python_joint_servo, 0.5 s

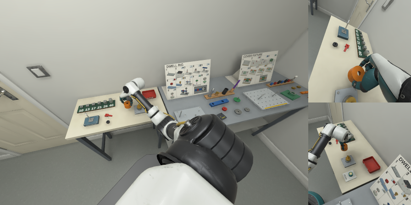R joints 23 19 91 35 -80 -24, 542 -297 95, 0 0 -100, 89 45 0, 30, tips 16 16 124, 15 77 125, 6 45 63, -10 43 56, -22 41 51. Torso joints 444. Base. Head -47 49. Camera 45 -62 694, 44 -48 -76, -74 -68 0
arm.servo_j([0.399, 0.331, 1.594, 0.610, -1.405, -0.423])
arm.gripper.move(0.030)
arm.move_thumb(0.016, 0.016, 0.124)
arm.move_index(0.015, 0.077, 0.125)
arm.move_middle(0.006, 0.045, 0.063)
arm.move_ring(-0.010, 0.043, 0.056)
arm.move_little(-0.022, 0.041, 0.051)
torso.move(0.444)
base.move(0.000, 0.000, 0.000)
head.move(-0.827, 0.853)

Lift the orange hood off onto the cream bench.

arm.servo_j([0.350, 0.232, 1.486, 0.417, -1.217, -0.302])
arm.gripper.move(0.015)
arm.move_thumb(0.017, 0.048, 0.115)
arm.move_index(0.020, 0.044, 0.115)
arm.move_little(-0.021, 0.041, 0.051)
